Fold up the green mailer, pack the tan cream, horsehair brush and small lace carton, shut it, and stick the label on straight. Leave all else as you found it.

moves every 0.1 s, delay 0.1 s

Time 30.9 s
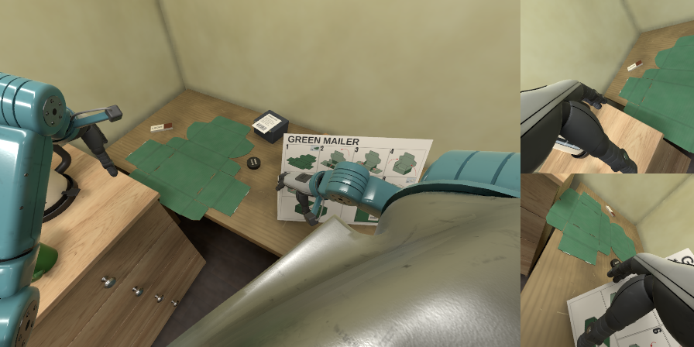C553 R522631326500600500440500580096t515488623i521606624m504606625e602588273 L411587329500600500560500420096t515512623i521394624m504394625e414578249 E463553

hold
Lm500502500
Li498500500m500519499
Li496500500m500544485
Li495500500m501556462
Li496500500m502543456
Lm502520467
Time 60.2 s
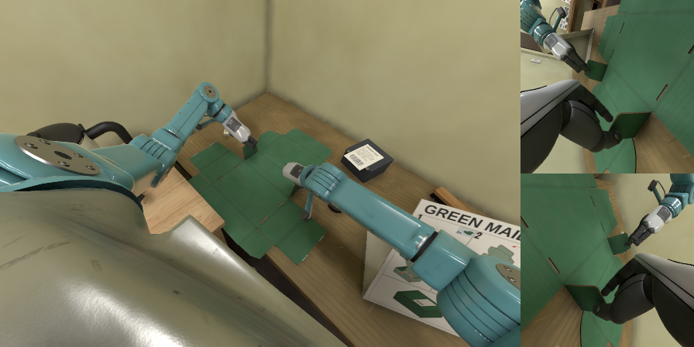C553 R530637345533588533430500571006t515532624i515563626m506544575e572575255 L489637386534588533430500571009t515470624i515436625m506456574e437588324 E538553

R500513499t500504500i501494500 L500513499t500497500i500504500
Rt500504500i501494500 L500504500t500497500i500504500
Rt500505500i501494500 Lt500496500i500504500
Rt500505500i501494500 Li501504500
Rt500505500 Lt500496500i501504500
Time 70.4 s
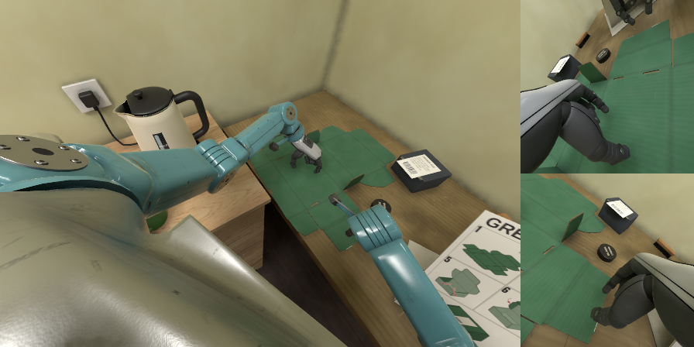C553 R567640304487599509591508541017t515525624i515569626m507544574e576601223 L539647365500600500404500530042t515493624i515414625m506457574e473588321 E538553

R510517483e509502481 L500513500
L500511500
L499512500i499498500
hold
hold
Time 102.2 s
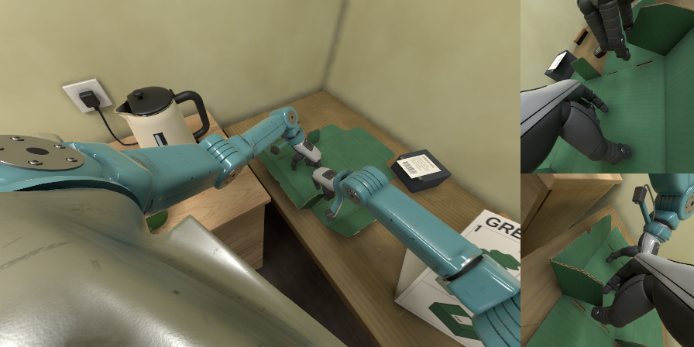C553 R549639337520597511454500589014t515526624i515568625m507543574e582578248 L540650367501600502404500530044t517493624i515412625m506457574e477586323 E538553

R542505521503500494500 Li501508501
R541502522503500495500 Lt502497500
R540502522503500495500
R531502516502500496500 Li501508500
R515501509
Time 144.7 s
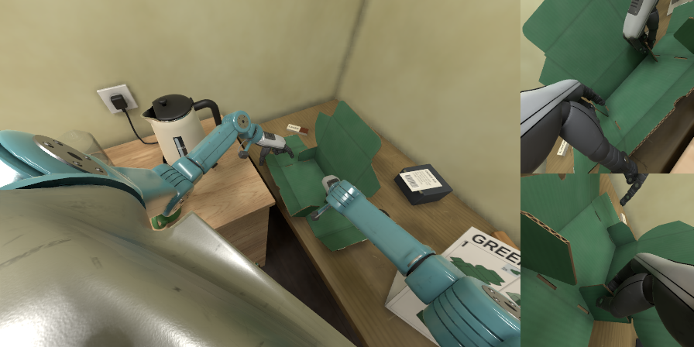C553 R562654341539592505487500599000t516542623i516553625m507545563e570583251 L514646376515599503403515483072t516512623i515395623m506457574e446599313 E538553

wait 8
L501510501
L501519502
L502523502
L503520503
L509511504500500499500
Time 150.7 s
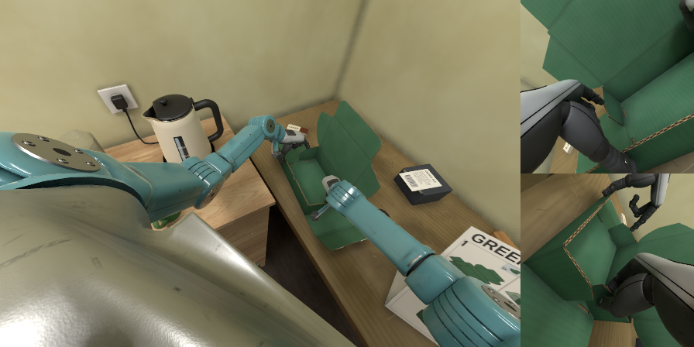C553 R562654341539592505487500599000t516542623i516553625m507545563e571583252 L532649387515599508412517456071t516511622i515393623m506457574e464596317 E538553

hold
hold
hold
hold
hold
Li502517504
hold
hold
hold
hold
hold
hold
hold
hold
hold
Lt498497500
hold
Lt498497500
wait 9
Lt499497501
hold
hold
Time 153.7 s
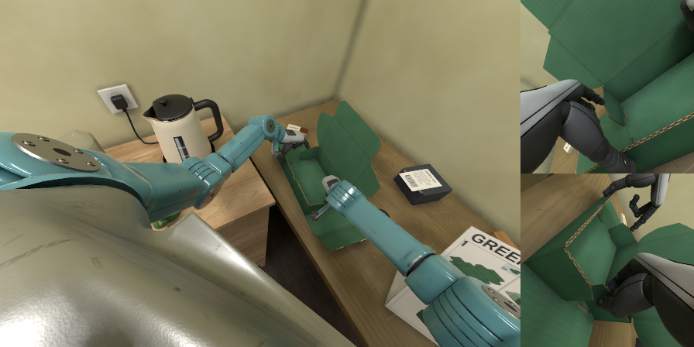C553 R562654341539592505487500599000t516542623i516553625m507545563e571583252 L532649387515598508412517456071t515510622i515393623m506457574e464596317 E538553

hold
hold
R501502502500500500500t503526488i505475487
R501505500499500500500t501513495i502487495
R501509498t499500500i500501500
R501507496498501501500t499499500 Li501516504
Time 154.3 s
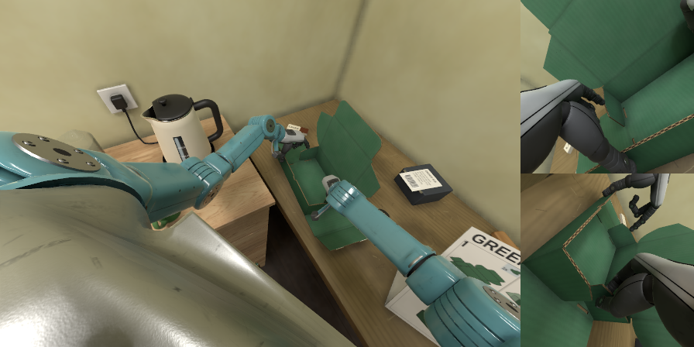C553 R562654341539592505487500599000t516541624i516554625m507545563e571583251 L532649387515598508412517456071t515511622i516394623m506457574e464596316 E538553

R501502497t500498500i500501500
R497488498t500498500i500501500
R493475496t500497499i499502499
R491469492t500490500i499509500m500500502 Lt500497500
R494471488500501500500t500489501i499510500m500499507
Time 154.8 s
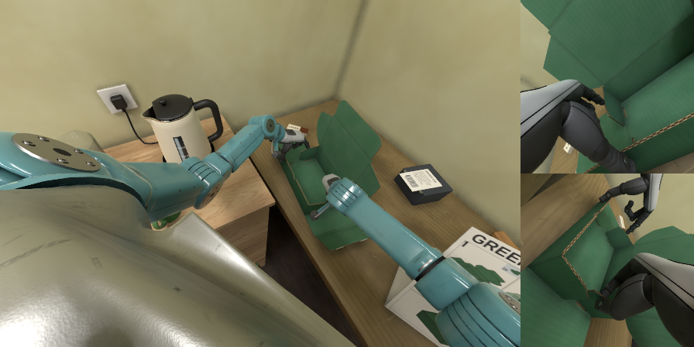C553 R560647338539592504488501599000t515538623i516557625m507545563e574583249 L532649387515599508412517456070t515510623i516394623m506457574e464596316 E538553

R499482486501507503500t500491501m500499505
R504493484502514505500m500497506e510505489
R506500483503517507500t500498500m499498504
R506502483503517507500
R506501483503517507500m500500502
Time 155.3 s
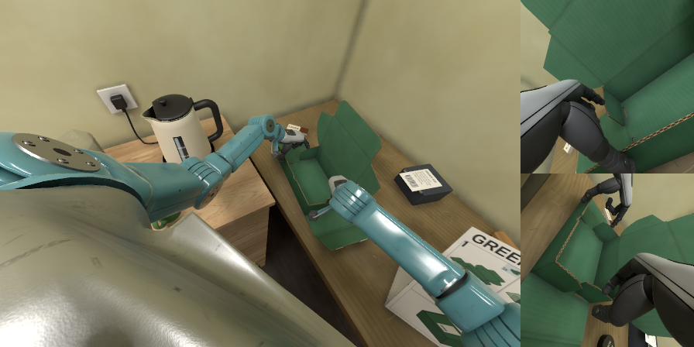C553 R560641329532595501507497600011t515528624i515566625m506542571e581585243 L532649387516598508412518456070t515510622i516393623m506457574e464596316 E538553

R506501482503518507500m500501502
R506501482503518507500
R507501482503518507500
R506501483504517507500m500501501
R506501483504517507500m500501501 Li500517504
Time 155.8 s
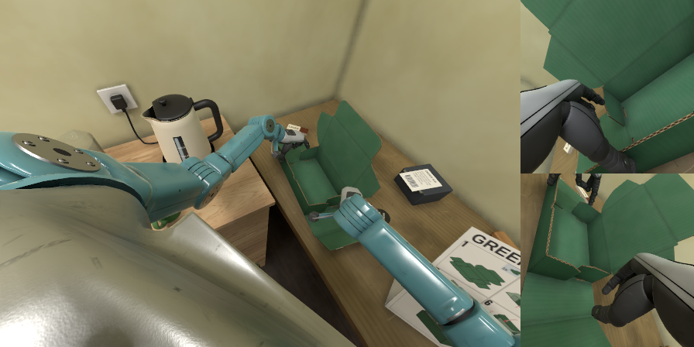C553 R562640319519598499539493592012t515528624i515567625m506542573e583591235 L532649387516598508412518456070t515510622i516393623m506457574e464596316 E538553

R506501483503517507500e501508486
R507501482503518507500m500501501e501507487
R506501482503518507500
R506501482503517507500
R506501482503517507500
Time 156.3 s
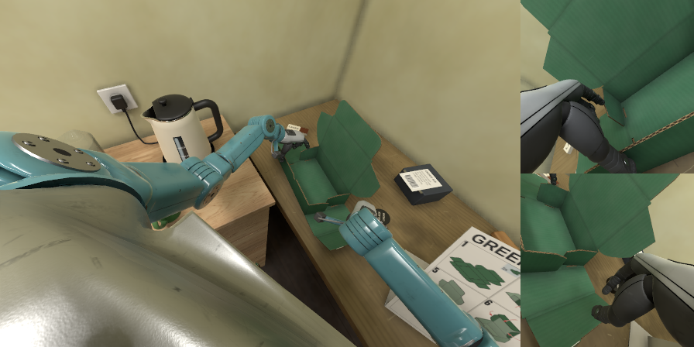C553 R565640309506600502567495574013t515528624i515567625m507544574e583596227 L532649387516598508412517456070t515510622i515393623m506457574e464596316 E538553

R506501482503517506500
R506501482503517506500 Lt500498501
R506501482503518507500
R506501482503518507500 Lt501497501
R506501483503516506500e498506485
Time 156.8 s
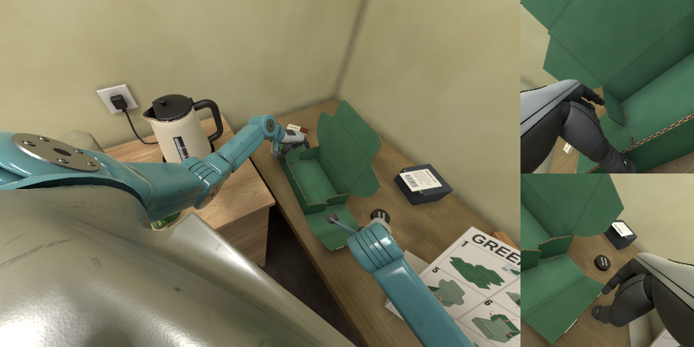C553 R567640299494599508587501549013t515528624i515567625m507544574e582600218 L532649387515598508412517456072t515511622i515394623m506457574e464596316 E538553

R504501490502510504500e500503491 Li501517504
Re500500497
hold
hold
hold
hold
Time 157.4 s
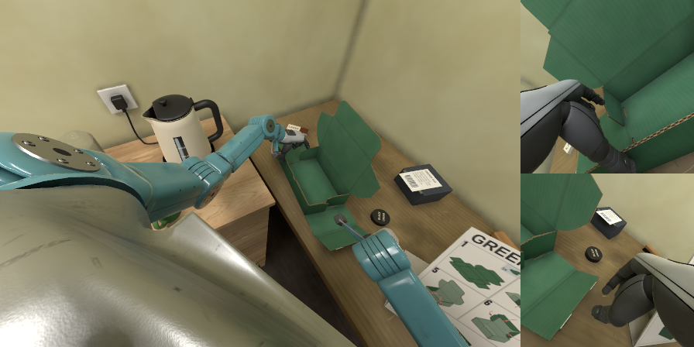C553 R568641295491599512592504538013t515528624i515567625m507544574e581602214 L532649387515598508412517456071t516510622i515394623m506457574e464596316 E538553

hold
R500500501
hold
hold
hold
hold
hold
hold
hold
Li501517504
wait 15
Lt500497501
hold
hold
hold
hold
hold
hold
hold
hold
Lt500497500
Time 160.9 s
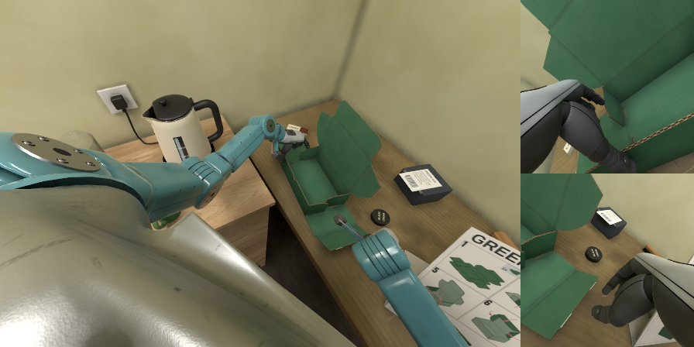C553 R568640295491599512592504539013t515528624i515567625m507544574e581602214 L532649387515598508412517456070t516510623i515394623m506457574e464596316 E538553

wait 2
R500515500501501501500
R499528500503502501500
R499535501505502502500
R499534504507502503500
R499534507509502504500e496505490
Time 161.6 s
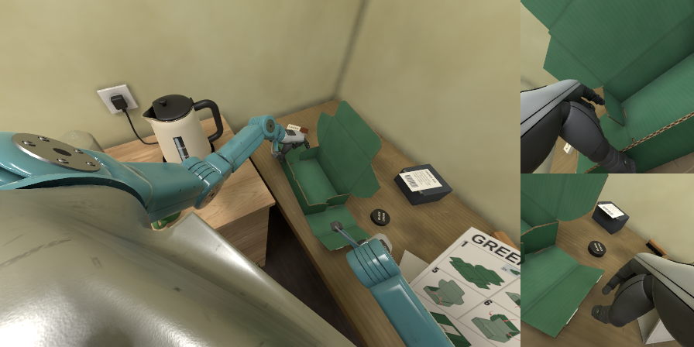C553 R568649295490598516593504537013t515528624i515567625m507544574e579604211 L532649387516598508412518456070t516510622i515394623m506457574e464596316 E538553

R498531509511501504500
R498521511513501505500
R496510512514500506500
R497505513515499507500
R498504514515498507500
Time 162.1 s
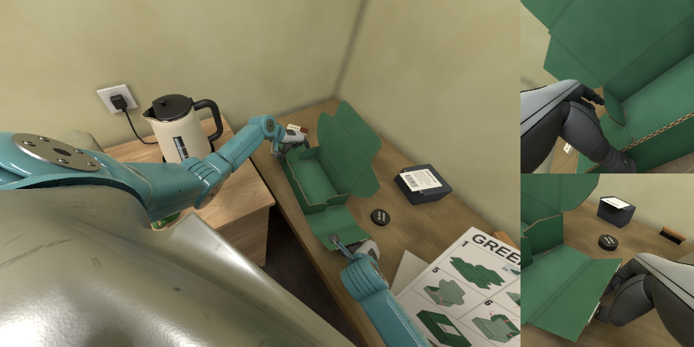C553 R566661300482592536593504536013t515528624i515567625m507544574e576606206 L532649387516598508412518456070t516510622i515394623m506457574e464596316 E538553

R499503514514497508500
R498501513512495507500
R499495509508496503500
R499489506504499499500e504498499
R498486505502499496500
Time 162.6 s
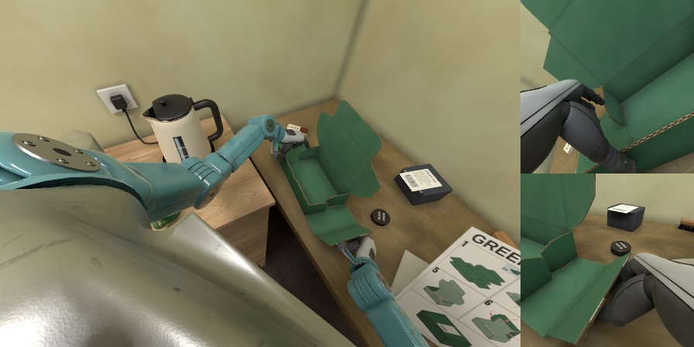C553 R564661306470579554590506542013t515528624i515567625m507544574e577606202 L532649387516598508412518456070t515510622i515394623m506457574e464596316 E538553

R498485505502498494500
R498486505504497491500
R497487506505497488500
R496488507506496486500
R497489508507496485500
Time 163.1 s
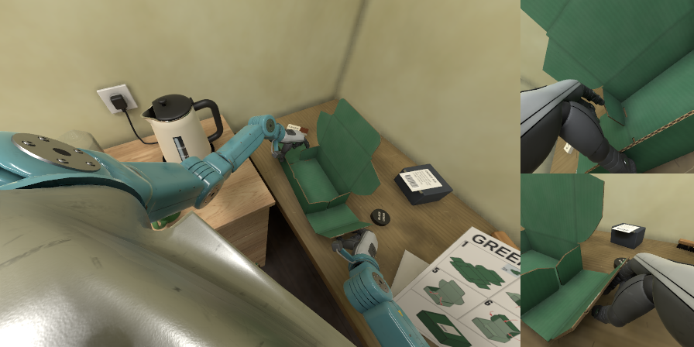C553 R564653308478579558589491546013t515528624i515567625m507544574e576606202 L532649387515598508412517456070t515510622i515394623m506457574e464596316 E538553

R496491509509496484500
R495492509510497484500e492503504 Li502517504
R495492510510498485500
R495492512510497486500
R495492514508494487500 L497514497
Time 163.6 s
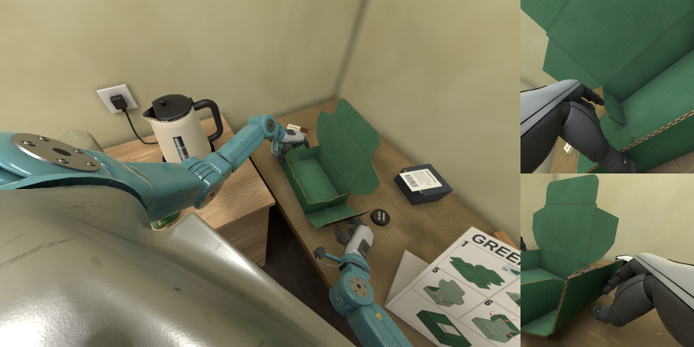C553 R562648313497572569579460546013t515528624i515567625m507544574e573608203 L532649387515598508412517456070t515510622i515393623m506457574e464596316 E538553

R495491517506490489500i501499500 Lt502498501
R495492519504488490500 Li503517505
R496493520502488491500
R495495521501488492500i500499500
R496497521500488493500i500499500 Lt501496501
